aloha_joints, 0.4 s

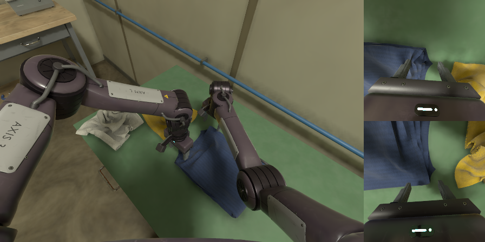R joints 37 -7 -9 54 16 -90 39, 626 -139 879, 1 1 -100, 70 71 1, 70. L joints 90 4 -124 77 -56 7 120, 485 13 880, 0 0 -100, 71 71 0, 70. Torso joints 831. Base. Head 0 52. Camera 133 0 1535, 61 0 -79, 0 -100 0
[1.567, 0.072, -2.169, 1.342, -0.982, 0.116, 2.096, 0.64, 0.640, -0.117, -0.149, 0.939, 0.282, -1.573, 0.685, 0.64, 0.831, 0.000, 0.000, 0.000, 0.000, 0.907]

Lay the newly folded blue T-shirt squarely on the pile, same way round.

[1.569, 0.068, -2.161, 1.354, -0.991, 0.113, 2.108, 0.64, 0.634, -0.111, -0.153, 0.959, 0.285, -1.593, 0.683, 0.64, 0.831, 0.000, 0.000, 0.000, 0.000, 0.907]
